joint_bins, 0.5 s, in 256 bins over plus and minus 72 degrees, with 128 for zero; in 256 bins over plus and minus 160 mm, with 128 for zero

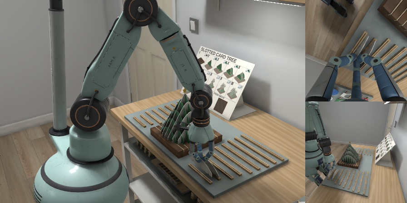R joints 30 18 130 11 26 -43, 299 -184 89, 1 1 -100, 100 5 1, 0, tips 0 -8 147, 4 5 145, -6 5 145. Torso joints 268. Base. Camera -313 -957 797, 43 79 -43, 86 -50 -5

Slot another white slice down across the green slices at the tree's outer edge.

125 113 127 132 141 95 0 128 128 128 128 128 128 128 128 128 128 128 128 128
